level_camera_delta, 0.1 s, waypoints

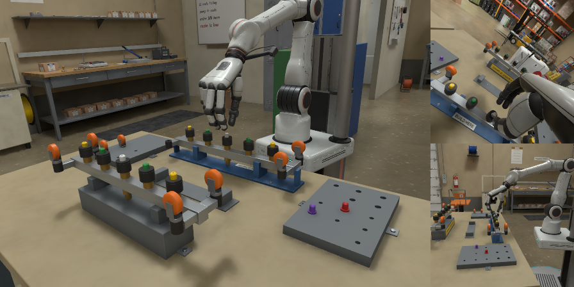R 23 248 894, -2 100 -5, -62 -5 -78, 32, tips 21 39 176, 33 93 178, 9 93 178, -14 57 94, -30 55 84. Base. Camera 402, -2 33 94, 100 5 0

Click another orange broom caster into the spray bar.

R411503545500500501501t500500500i500500500m500500499r500500500l500500500 B500500500
